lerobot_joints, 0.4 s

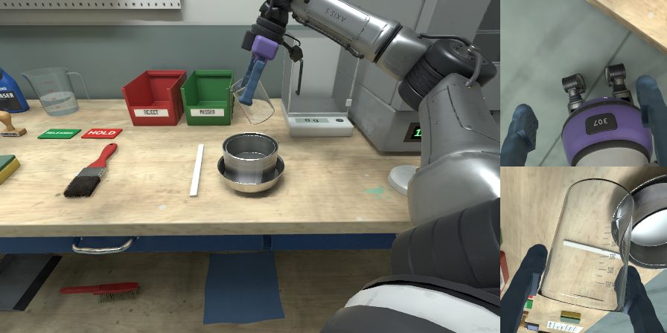R joints 121 70 -99 81 -70 94 -34, 510 -469 169, 25 27 -93, -74 67 -1, 72. L joints 146 -2 -120 61 -28 98 -128, 445 -9 296, 0 0 -100, 0 -100 0, 100. Torso joints 120. Camera 102 -63 348, 58 -59 -56, -72 -70 0
{"right_j1.pos": 121.1, "right_j2.pos": 70.2, "right_j3.pos": -98.6, "right_j4.pos": 81.0, "right_j5.pos": -70.4, "right_j6.pos": 94.0, "right_j7.pos": -33.9, "right_grip.pos": 72, "left_j1.pos": 146.0, "left_j2.pos": -1.9, "left_j3.pos": -119.8, "left_j4.pos": 61.2, "left_j5.pos": -28.3, "left_j6.pos": 97.7, "left_j7.pos": -128.4, "left_grip.pos": 100, "t1.pos": 120.0}

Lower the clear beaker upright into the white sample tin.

{"right_j1.pos": 120.7, "right_j2.pos": 82.9, "right_j3.pos": -94.2, "right_j4.pos": 96.1, "right_j5.pos": -63.5, "right_j6.pos": 82.5, "right_j7.pos": -29.7, "right_grip.pos": 58, "left_j1.pos": 146.1, "left_j2.pos": -1.9, "left_j3.pos": -119.8, "left_j4.pos": 61.3, "left_j5.pos": -28.3, "left_j6.pos": 97.7, "left_j7.pos": -128.4, "left_grip.pos": 100, "t1.pos": 120.0}
